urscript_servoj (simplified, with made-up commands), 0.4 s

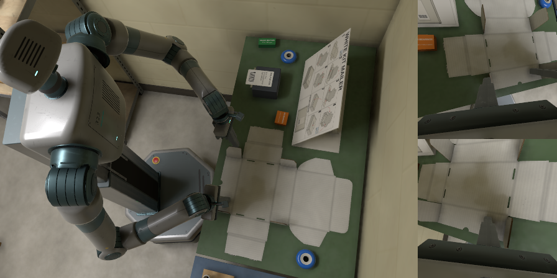R joints -14 16 -15 118 18 -78 35, 401 -176 17, 31 23 -92, -20 -93 -30, 0. L joints 22 26 -55 114 32 -83 47, 457 40 83, 18 -30 -94, -27 -93 24, 0. Torso joints 911. Camera 573 -472 1483, -15 36 -92, 98 -3 -17
right: servoj([-0.2399, 0.2815, -0.2613, 2.0634, 0.3094, -1.3633, 0.6159])
right: rq_move(255)
left: servoj([0.3790, 0.4466, -0.9672, 1.9910, 0.5599, -1.4497, 0.8166])
left: rq_move(255)
set_torso([0.911])

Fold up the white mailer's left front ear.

right: servoj([-0.2386, 0.2780, -0.2641, 2.0451, 0.3055, -1.3533, 0.6135])
left: servoj([0.3645, 0.3180, -1.0254, 1.9240, 0.4617, -1.4546, 0.8576])
set_torso([0.910])
